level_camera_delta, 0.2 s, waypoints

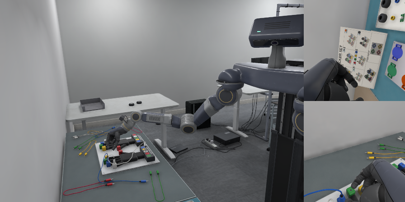R -261 572 1172, -25 86 -45, -87 0 49, 11, tips 15 28 124, 15 65 125, 6 44 74, -10 40 66, -21 39 59. L 359 374 353, 1 77 -64, 100 0 2, 12, tips 15 -28 124, 15 -66 126, 7 -43 74, -10 -40 66, -21 -39 60. Base. Camera 1451, -1 25 97, 100 4 0

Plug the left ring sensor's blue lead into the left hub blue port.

R505494502502498499499t500500500i500500500m500500500r500500500l500500500 L500500500500500500501t500500500i500500500m500500500r500500499l500500500 B500500500
